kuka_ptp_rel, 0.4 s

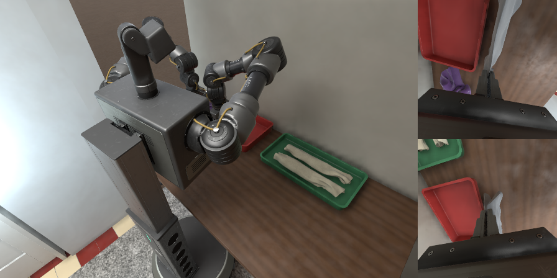R joints 106 -3 -108 119 -72 -1 129, 402 -15 1042, 15 -3 -99, -98 13 -16, 4. L joints 110 24 -118 131 -64 -7 -85, 430 174 1041, 15 -2 -99, -98 14 -15, 4. Torso joints 834. Base. Camera -274 -543 1755, 53 50 -68, 62 -78 -9

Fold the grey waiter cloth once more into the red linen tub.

R: PTP_REL {A1 -2.81, A2 2.36, A3 -2.10, A4 -7.57, A5 1.84, A6 0.67, A7 -9.52}
R: GRIP(5.9)
L: PTP_REL {A1 -3.06, A2 -0.35, A3 -0.40, A4 -9.70, A5 1.10, A6 3.09, A7 -8.35}
L: GRIP(0.0)
